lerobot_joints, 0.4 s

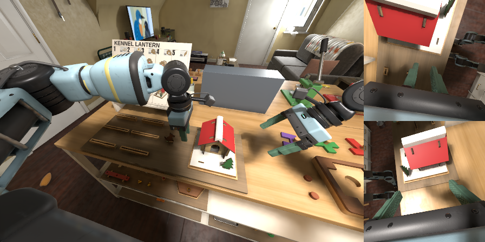R joints 127 53 -92 97 120 -69 -50, 537 -188 956, 0 57 -82, 100 -1 0, 110. L joints 129 31 -92 102 100 -83 -19, 499 85 936, 1 -14 -99, -100 0 -1, 28. Torso joints 358. Base. Head 15 42. Camera 212 22 1265, 72 19 -67, 26 -97 0
{"right_j1.pos": 126.8, "right_j2.pos": 52.8, "right_j3.pos": -92.1, "right_j4.pos": 96.9, "right_j5.pos": 120.4, "right_j6.pos": -68.6, "right_j7.pos": -50.0, "right_grip.pos": 100, "left_j1.pos": 129.5, "left_j2.pos": 30.6, "left_j3.pos": -92.2, "left_j4.pos": 102.0, "left_j5.pos": 100.1, "left_j6.pos": -83.0, "left_j7.pos": -18.7, "left_grip.pos": 26, "t1.pos": 357.7, "forward.pos": 0.0, "left.pos": 0.0, "turn_left.pos": 0.0, "pan.pos": 15.0, "tilt.pos": 42.0}

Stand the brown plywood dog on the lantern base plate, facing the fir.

{"right_j1.pos": 126.6, "right_j2.pos": 52.8, "right_j3.pos": -92.3, "right_j4.pos": 96.8, "right_j5.pos": 120.3, "right_j6.pos": -68.5, "right_j7.pos": -50.2, "right_grip.pos": 100, "left_j1.pos": 126.1, "left_j2.pos": 40.5, "left_j3.pos": -92.2, "left_j4.pos": 97.8, "left_j5.pos": 100.3, "left_j6.pos": -81.3, "left_j7.pos": -33.3, "left_grip.pos": 26, "t1.pos": 359.6, "forward.pos": 0.0, "left.pos": 0.2, "turn_left.pos": 0.0, "pan.pos": 15.0, "tilt.pos": 42.0}
